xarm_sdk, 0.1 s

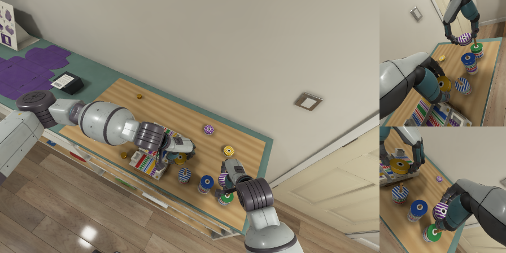R 609 -324 199, 0 0 -100, 94 35 0, 52, tips 21 20 153, 31 92 154, 6 92 154. L 604 -109 198, 0 0 -100, -76 65 0, 51, tips 21 -22 153, 30 -94 155, 5 -95 154. Base. Camera 280 -222 944, 55 16 -82, 42 -90 10
right.set_servo_cartesian([608.7, -324.3, 199.3, 179.8, 0.2, 110.3])
right.set_gripper_position(371)
right.move_thumb(21.2, 19.8, 153.3)
right.move_index(30.5, 92.1, 154.4)
right.move_middle(5.7, 92.2, 154.4)
left.set_servo_cartesian([603.8, -109.3, 198.2, -179.9, 0.3, -130.6])
left.set_gripper_position(368)
left.move_thumb(21.3, -22.4, 153.3)
left.move_index(29.6, -93.7, 154.7)
left.move_middle(5.4, -94.8, 154.5)
base.move(0.0, 0.0, 0.0)

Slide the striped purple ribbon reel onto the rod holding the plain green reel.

right.set_servo_cartesian([587.8, -360.8, 195.7, 179.7, 0.3, 109.3])
right.set_gripper_position(266)
right.move_thumb(21.3, 29.5, 152.3)
right.move_index(30.1, 86.1, 153.4)
right.move_middle(5.8, 88.7, 153.7)
left.set_servo_cartesian([585.7, -145.2, 195.0, -179.9, 0.2, -132.8])
left.set_gripper_position(261)
left.move_thumb(21.4, -31.4, 152.3)
left.move_index(29.2, -89.5, 154.0)
left.move_middle(6.2, -90.1, 153.6)
